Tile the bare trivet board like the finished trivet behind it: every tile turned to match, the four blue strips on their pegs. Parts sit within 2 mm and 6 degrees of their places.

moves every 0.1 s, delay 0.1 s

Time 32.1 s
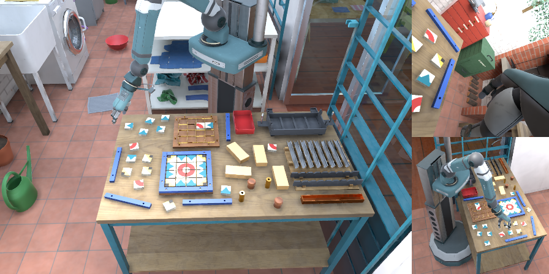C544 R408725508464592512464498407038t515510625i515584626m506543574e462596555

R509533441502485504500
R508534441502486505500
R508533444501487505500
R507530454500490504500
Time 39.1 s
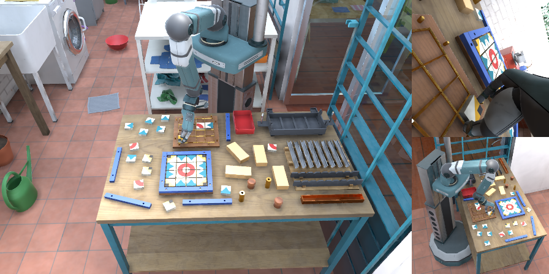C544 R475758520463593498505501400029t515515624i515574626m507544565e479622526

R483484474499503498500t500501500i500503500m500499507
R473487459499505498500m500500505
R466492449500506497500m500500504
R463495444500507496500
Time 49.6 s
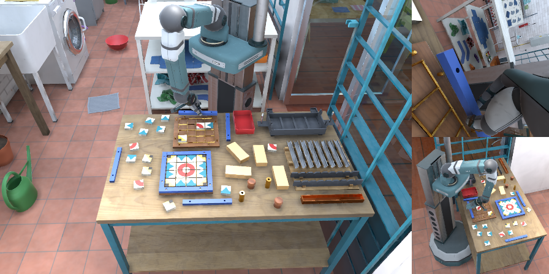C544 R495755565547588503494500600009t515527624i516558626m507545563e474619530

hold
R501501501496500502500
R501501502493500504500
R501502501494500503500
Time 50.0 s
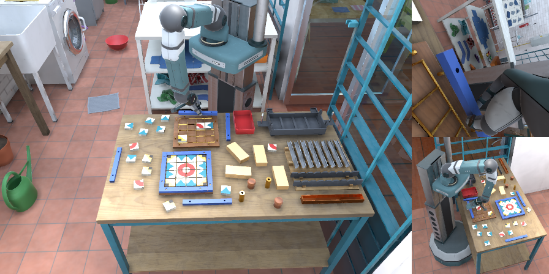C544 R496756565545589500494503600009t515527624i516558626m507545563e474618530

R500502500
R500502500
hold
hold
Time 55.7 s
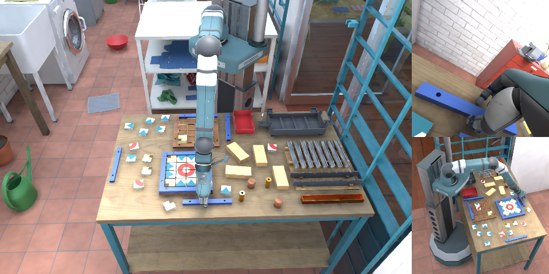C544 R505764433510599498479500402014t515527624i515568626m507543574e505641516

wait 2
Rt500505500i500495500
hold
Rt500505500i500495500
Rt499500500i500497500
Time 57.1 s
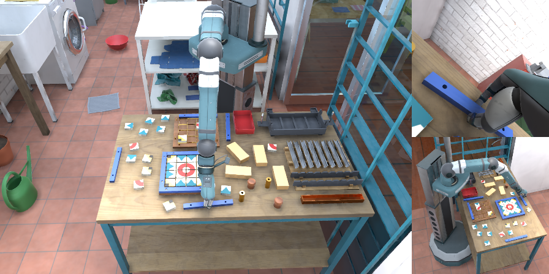C544 R506764430489599498510499400007t516531624i515562626m507544569e508644515

R505501498496477517500m500500497
R503500499497486511500
R501498499m500500497
R500493500
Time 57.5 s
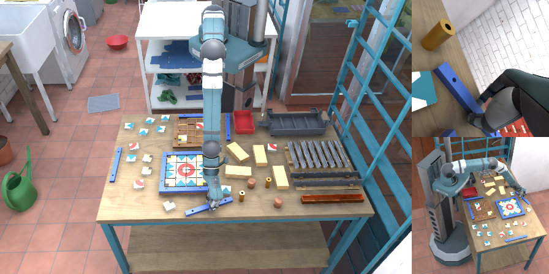C544 R507764428471595489537500407007t516531624i515562626m507544566e510645515

R500487501m500501497
R500484501
R500484502
R498480508
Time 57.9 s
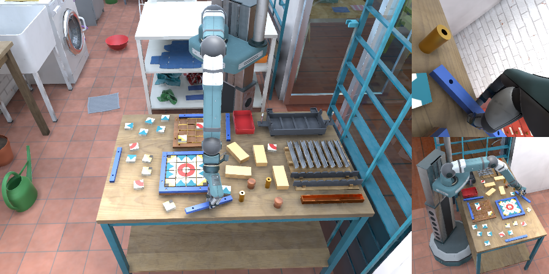C544 R508759428471595488537500407007t515531624i515562626m507545563e510639516

R496475517501502499500
R492476534501504498500
R489481549501505498500
R488486557501505498500
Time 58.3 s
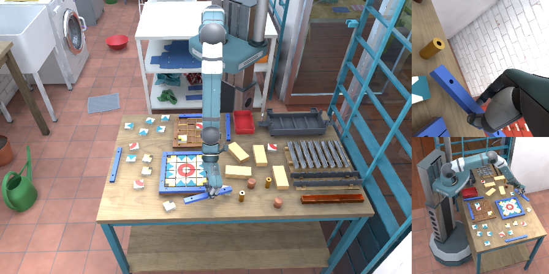C544 R506751436472595490534500406007t515531624i515562626m507545563e509627518

R488490559501506498500
R487495559501507497500
R486497560501507497500
R486499560501507498500
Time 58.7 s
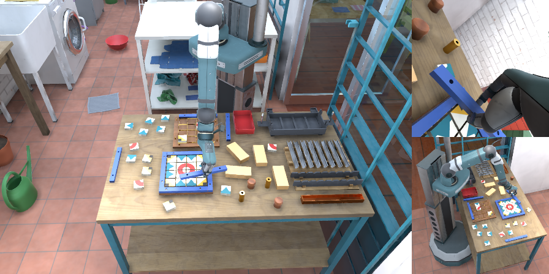C544 R500746464475597493525499403007t515531624i515562626m507545563e505610524

R486501560502508498500
R486503560502508497500
R486504559501509498500
R486507558501509498500
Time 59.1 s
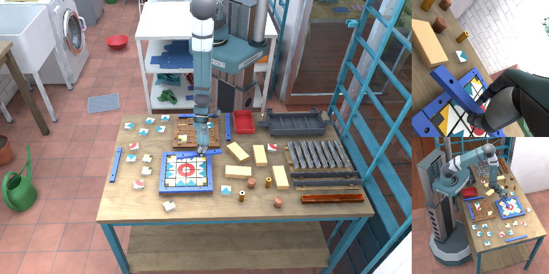C544 R495746489478597497513500401007t515531624i515562626m507545563e499607527

R487510555501509498500
R489514544501508498500
R492515531500506499500
R495510516
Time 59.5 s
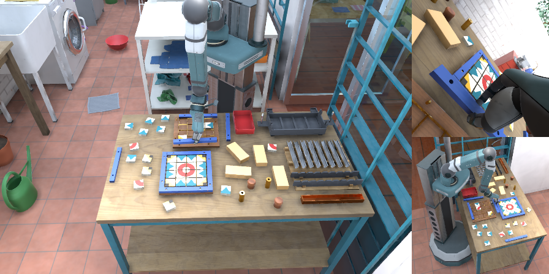C544 R490751510481598500501500400007t515531624i515562626m507545563e493613525

R498503505501501500500
R499500501
hold
R499501500
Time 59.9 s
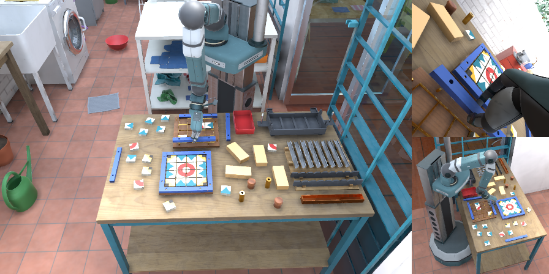C544 R490753512481598500500500400007t515531624i515562626m507545563e492613525

R499506500499500501500
R499511501
R500511501499500501500
R500507500
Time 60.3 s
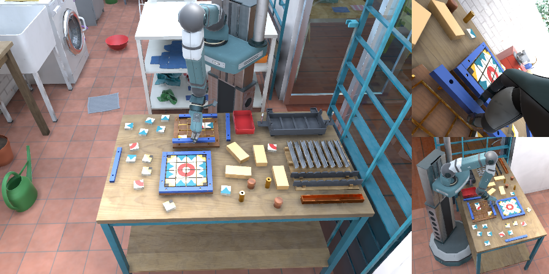C544 R489756512480598499500499400007t515531624i515562626m507545563e491618523

hold
hold
R500500500500500500500
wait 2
R500502500
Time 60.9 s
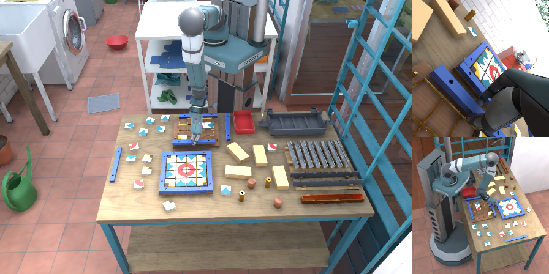C544 R489757512480598499500499400007t515531624i515562626m507545563e491619523

R500505500
R500507500
R500506500
hold
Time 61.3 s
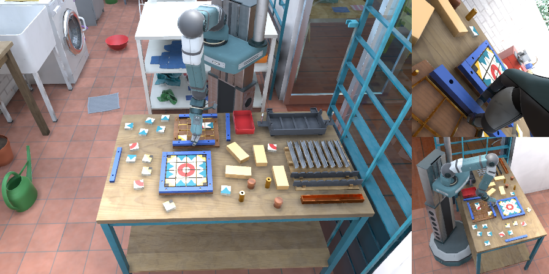C544 R489759512480598499500499400007t515531624i515562626m507545563e491621522

hold
hold
R500501501t500504499i501496499
Rt500499500i500499500
R500501500t500498500i500502500
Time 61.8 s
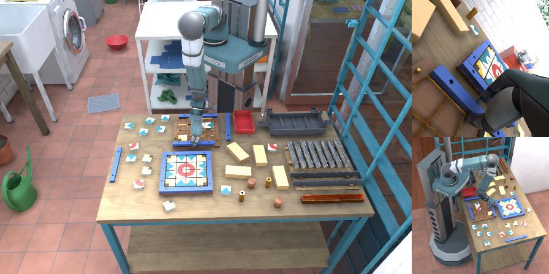C544 R489760513480598499500499400008t515531624i515562626m507545563e491622522

R500498499t500496500i500504500
R499487496500502499500t500490500i500511500m500500502
R497474492499504497500t500480500i500520500m500497504
R494463483499508495500t500484500m500498508
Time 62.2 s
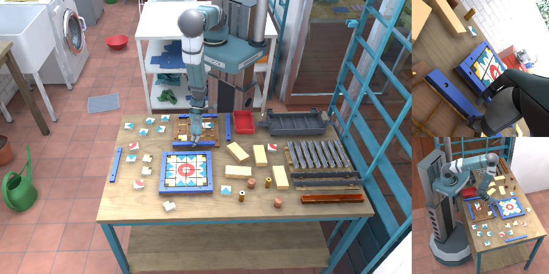C544 R489755511482598499497498400023t515520625i515573626m507544565e491616524

R492457475499511492500m499499507
R490454470500513491500m499501506
R490456471500513491500m500501504
R491464475499511492500
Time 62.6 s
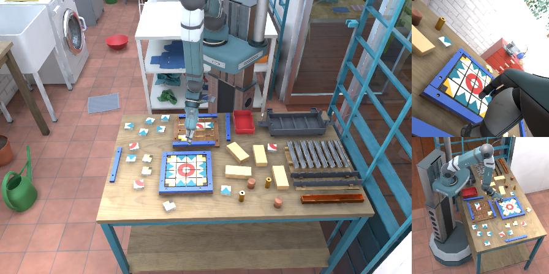C544 R486739501492600500482499402038t515511624i515584626m506543572e492600533

R493474480499509494500
R496487488m500500501
R499496496500502499500
hold
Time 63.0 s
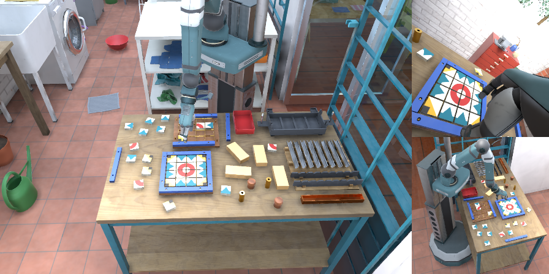C544 R484729494500600500472500404039t515510624i515584626m507543574e494591540

R500500501500500500500
hold
hold
B497500502
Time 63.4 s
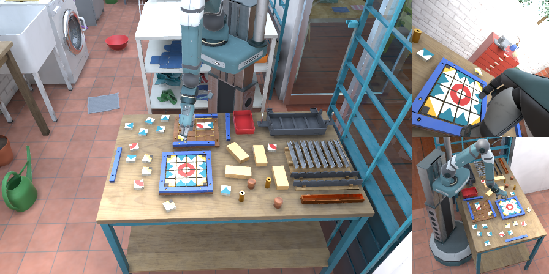C544 R484729494500600500472500404039t515510624i515584626m506543574e494591540

B489500506
B476500510
B463500510
B453500511
